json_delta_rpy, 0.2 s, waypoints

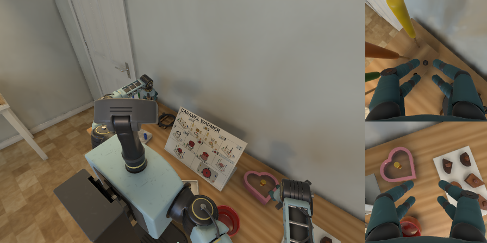R 365 -459 201, 40 -16 -90, -38 -92 0, 46, tips 19 -31 131, 19 31 131, -19 32 131, -19 -31 131. L 607 534 117, 34 27 -90, 61 -79 0, 24, tips 18 20 131, 19 -20 131, -19 -20 132, -19 20 131. Base. Camera -108 -288 874, 59 43 -68, 61 -79 4

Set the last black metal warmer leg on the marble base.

{"right": {"position": {"x": 0.2, "y": -0.5, "z": -0.3}, "rotation": {"roll": -0.2, "pitch": 0.2, "yaw": 0.4}, "grip": 0.41, "thumb": {"thumb_x": 0.0, "thumb_y": 0.1, "thumb_z": 0.0}, "index": {"index_x": 0.0, "index_y": 0.3, "index_z": 0.0}, "middle": {"middle_x": 0.0, "middle_y": -0.1, "middle_z": 0.1}, "ring": {"ring_x": 0.0, "ring_y": 0.3, "ring_z": 0.0}}, "left": {"position": {"x": -0.3, "y": 0.2, "z": -20.7}, "rotation": {"roll": 0.1, "pitch": 0.5, "yaw": 1.0}, "grip": 0.22, "thumb": {"thumb_x": 0.0, "thumb_y": -0.1, "thumb_z": 0.0}, "index": {"index_x": 0.0, "index_y": 0.1, "index_z": 0.1}, "middle": {"middle_x": 0.0, "middle_y": -0.1, "middle_z": 0.0}, "ring": {"ring_x": 0.0, "ring_y": 0.1, "ring_z": -0.1}}, "base": {"forward": 0.3, "left": -0.8, "turn_left": 0.0}}
